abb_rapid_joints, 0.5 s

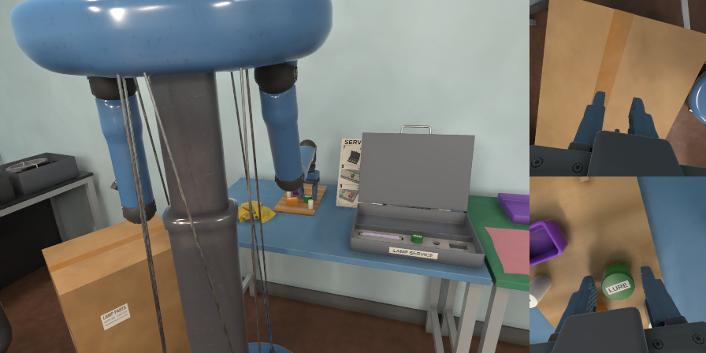R joints 22 13 86 0 -99 12, 486 -376 33, 0 0 -100, -55 -83 0, 54. L joints 19 -5 117 1 -94 -68, 442 335 98, 30 9 -95, -71 -64 -28, 31. Torso joints 707. Base. Camera -852 -120 647, 94 -5 -35, -7 -100 -6
T_ROB_R: MoveAbsJ [21.6,13.0,85.5,0.1,-98.7,12.1], vmax, fine, tool0;
T_ROB_R: g_MoveTo 54.2;
T_ROB_L: MoveAbsJ [18.8,-5.2,117.1,0.9,-93.8,-67.7], vmax, fine, tool0;
T_ROB_L: g_MoveTo 30.8;
Set_torso [706.9];
Set_base [0.0,0.0,0.0];

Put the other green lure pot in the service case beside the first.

T_ROB_R: MoveAbsJ [21.6,12.9,85.6,0.1,-98.8,12.1], vmax, fine, tool0;
T_ROB_R: g_MoveTo 31.4;
Set_base [-0.2,-0.1,0.0];
